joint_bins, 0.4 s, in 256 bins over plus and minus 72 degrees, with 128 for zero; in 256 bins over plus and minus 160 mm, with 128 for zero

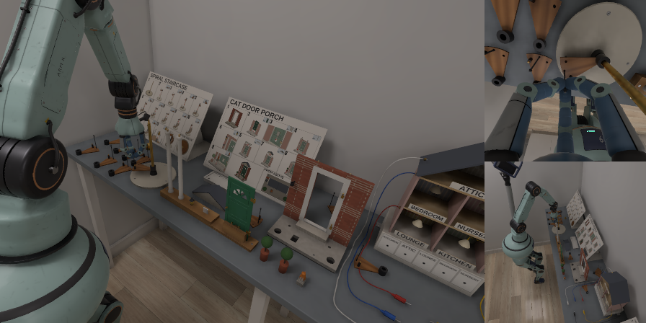R joints -31 24 118 -9 32 145, 348 214 888, -1 -2 -100, -29 -96 2, 0, tips 0 -8 146, 7 4 146, -7 4 146. Torso joints 270. Base. Camera -152 -559 1418, 73 44 -52, 57 -82 10

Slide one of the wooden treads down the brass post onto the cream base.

128 129 128 127 128 129 1 128 128 128 128 128 128 128 128 128 128 128 128 128
